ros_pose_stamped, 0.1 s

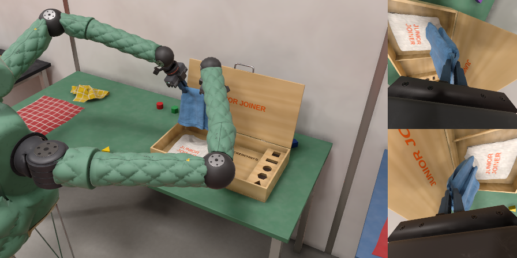R 819 -422 306, 42 25 -87, -90 -2 -44, 7. L 810 -301 307, 42 -23 -88, 90 1 43, 9. Base. Camera -528 -1178 1172, 70 44 -56, 53 -85 0
right_pose: {position: {x: 0.8193, y: -0.4225, z: 0.3063}, orientation: {x: -0.709, y: 0.658, z: -0.070, w: 0.243}}
right_gripper: {position: 0.0069}
left_pose: {position: {x: 0.8101, y: -0.3015, z: 0.3067}, orientation: {x: 0.699, y: 0.671, z: 0.073, w: 0.239}}
left_gripper: {position: 0.0088}
base: {forward: 0.0000, left: 0.0000, turn_left: 0.000}

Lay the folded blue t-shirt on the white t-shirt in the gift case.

right_pose: {position: {x: 0.8237, y: -0.4224, z: 0.2938}, orientation: {x: -0.705, y: 0.648, z: -0.096, w: 0.270}}
right_gripper: {position: 0.0063}
left_pose: {position: {x: 0.8145, y: -0.3013, z: 0.2934}, orientation: {x: 0.695, y: 0.660, z: 0.103, w: 0.267}}
left_gripper: {position: 0.0086}
